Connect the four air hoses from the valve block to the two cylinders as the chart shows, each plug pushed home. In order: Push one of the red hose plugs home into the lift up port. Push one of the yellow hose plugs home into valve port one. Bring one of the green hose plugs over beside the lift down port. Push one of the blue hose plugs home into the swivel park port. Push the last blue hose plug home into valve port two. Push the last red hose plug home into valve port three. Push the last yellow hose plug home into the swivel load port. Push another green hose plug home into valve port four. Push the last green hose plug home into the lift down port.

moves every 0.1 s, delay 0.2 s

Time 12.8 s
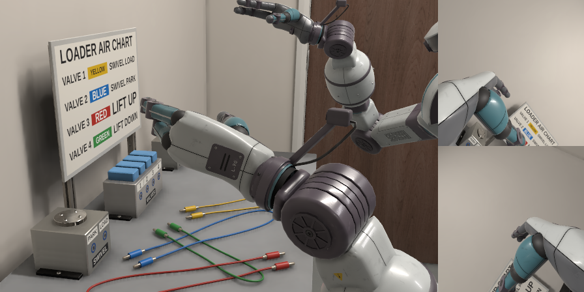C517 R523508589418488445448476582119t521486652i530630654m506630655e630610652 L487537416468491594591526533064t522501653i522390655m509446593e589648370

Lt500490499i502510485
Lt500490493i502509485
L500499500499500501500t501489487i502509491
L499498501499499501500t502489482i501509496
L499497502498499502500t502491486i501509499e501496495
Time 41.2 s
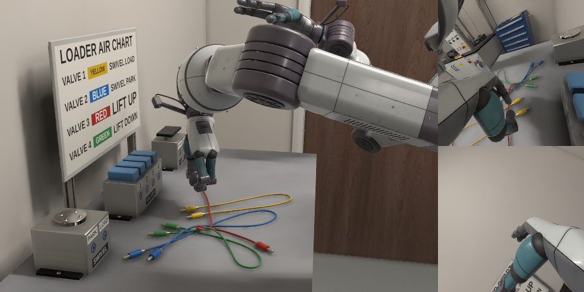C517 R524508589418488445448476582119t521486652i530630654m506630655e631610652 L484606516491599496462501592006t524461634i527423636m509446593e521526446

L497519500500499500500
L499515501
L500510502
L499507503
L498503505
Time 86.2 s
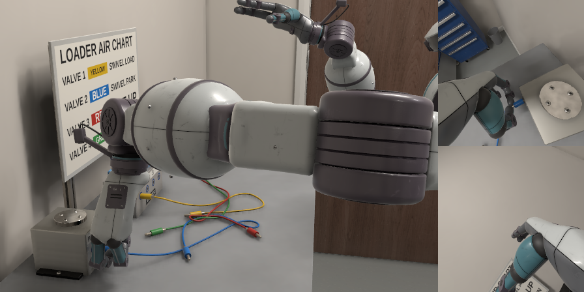C517 R523508589418488445448476582119t521486652i530630654m506630655e630610652 L452611448499591542510458590000t525451632i534433634m509446585e539536374

L493498501m500500496
L490497501t504488494i502512494m500499497
L488498501
L487498502t504487493i500513493m500499500
L487498504t503486492i498514491m500500501
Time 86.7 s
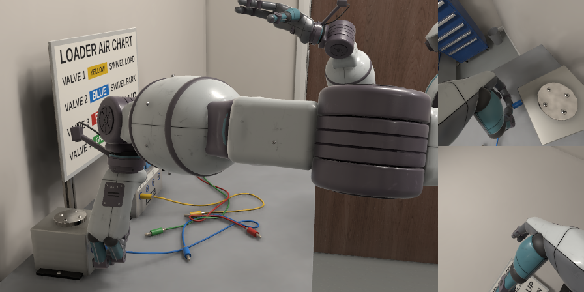C517 R524508589418488445448476582119t521486652i530630654m506630655e630610652 L451610448499591542510458590000t522451633i530433635m509445580e539535375

L484497505501501501500t503485492
L483497506t503485492i496513492m500500501
L486498504t506485492i501515491
Lt506488493i502514492m500500501
Lt506490495i502512494m500500501
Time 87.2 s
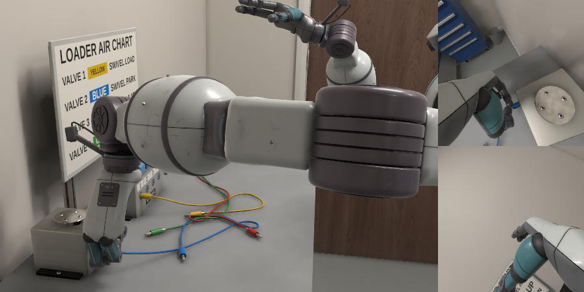C517 R524508589418487445448476582119t521486652i530630654m506630655e630610652 L449610448500591542510458590000t520450633i528433635m509445580e538536376

Lt506492496i502509496m500501502
L488500504t506494497i501508497m500501503
L493500503t505498498i500504498m500501504
L498500502t504506499i499496498m500500507
L501501502t503511500i499490499m500500508
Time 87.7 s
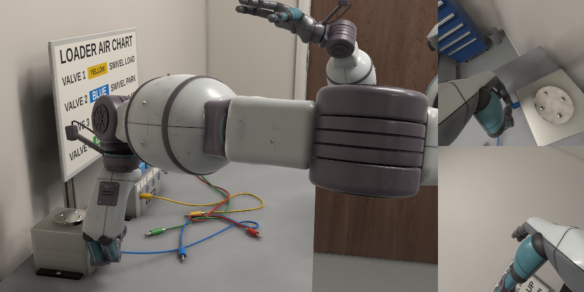C517 R525508589418487445449476582119t521486652i530630654m506630655e630610652 L449609448500590543510458590000t520450633i528433636m509445582e538536376

L502501501t502512500i499490499
Lt501508501i499491501
L501498498t500501500i500499500m500500502
L502490495t500499500i500501500
L504480492t500499500e507490494
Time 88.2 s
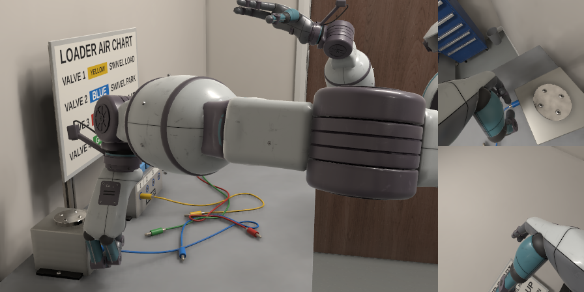C517 R523508590417488445449477582119t521486652i530630654m506630655e631610652 L450610449500590543511458590007t524461633i526422635m509446591e538536375

L513471490
L523469491500499500500
L525474495498496501500
L522482499497493501500
L517489504495489503500
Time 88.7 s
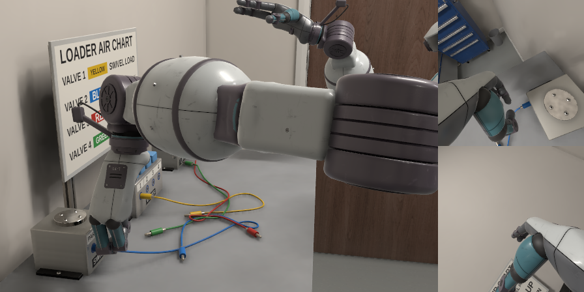C517 R523508589418488445448476582119t521486652i530630654m506630655e631610652 L455599445499590543510458590006t524461633i526423635m509446593e543532370

L513494505493486506500
L511497506492485508500e498489508
L510498506493485508500e497488510
L509498507493485509500e496489511
L509499508493485510500e495490512
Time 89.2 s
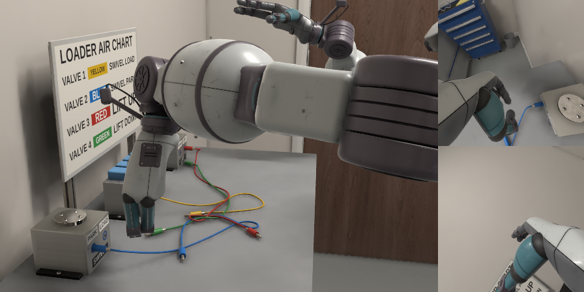C517 R523508589418488445448476582119t521486652i530630654m506630655e630610652 L463593445483593532495466594006t524461633i526423635m509446593e546527369

L508500508494486510500
L508500508495486510500
L508502507497485510500
L507502508498484511500
L507502508500484510500
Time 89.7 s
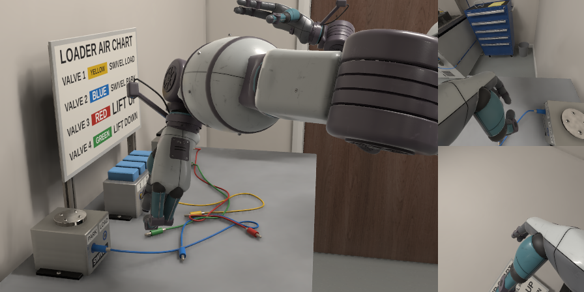C517 R523508589417488445448476582119t521486652i530630654m506630655e630610652 L467592449459590515475473593006t524461633i526423635m509446593e543522375

L507502508502484509500
L507503508505484507500
L507504508507484505500e497501504
L507504508510485503500e499501501
L506503508512486501500
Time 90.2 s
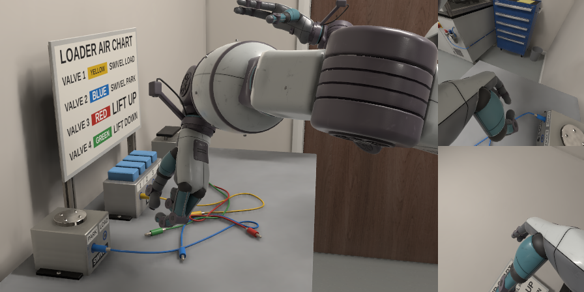C517 R523508589417488445448476582119t521486652i530630654m506630655e630610652 L470593452442581502455465582006t524461633i526423635m509446593e540522380

L506503508513486499500
L507505508513486499500
L507505508513486499500
L507506508513487498500
L506506508512487495500
